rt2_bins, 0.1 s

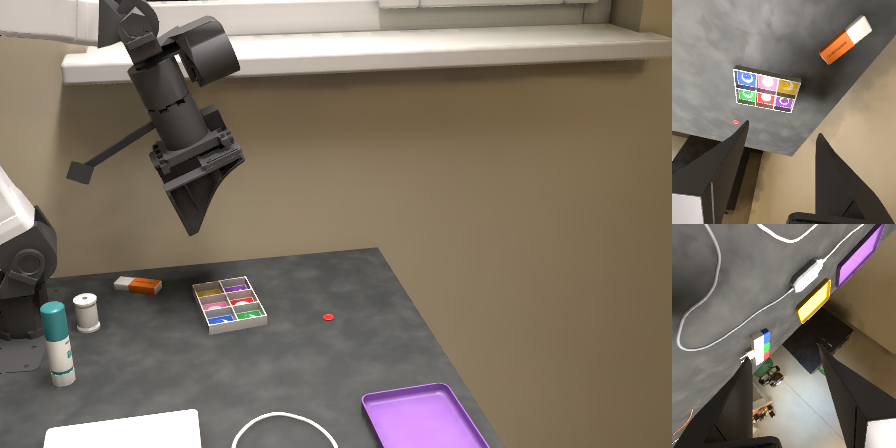R 309 -341 135, 68 35 -64, 9 83 55, 75. L 265 338 127, 34 7 -94, -20 98 -1, 75. Camera 326 -575 516, 13 90 -41, 99 -14 1

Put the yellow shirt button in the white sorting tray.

1 128 128 128 128 128 128 0 128 128 128 128 128 128 0
